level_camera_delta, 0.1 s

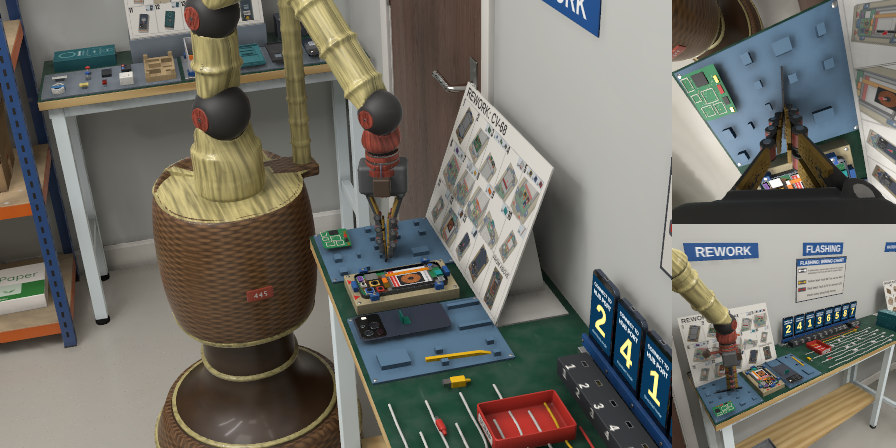R 36 957 1669, 0 100 0, 99 0 -12, 2. Base. Camera 1782, -3 48 88, 100 7 0

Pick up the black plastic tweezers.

R500500500500500500506
